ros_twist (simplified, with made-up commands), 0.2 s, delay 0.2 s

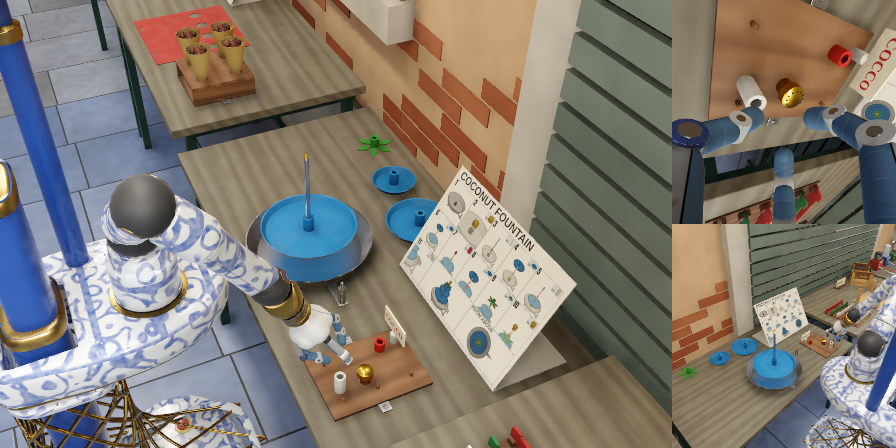R 373 -253 855, 48 -11 -87, 85 -19 50, 39, tips 0 -27 147, 23 14 146, -24 14 147. Base. Camera -18 -1133 2046, 30 69 -66, 91 -41 0

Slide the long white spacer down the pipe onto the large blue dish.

twist: {linear: {x: -0.002, y: -0.003, z: -0.002}, angular: {x: 0.00, y: 0.00, z: 0.00}}
gripper: {position: 0.039}
thumb: {thumb_x: 0.000, thumb_y: 0.000, thumb_z: 0.000}
index: {index_x: 0.000, index_y: 0.000, index_z: 0.000}
middle: {middle_x: 0.000, middle_y: 0.000, middle_z: 0.000}
cmd_vel: {linear: {x: 0.000, y: 0.000}, angular: {z: 0.00}}
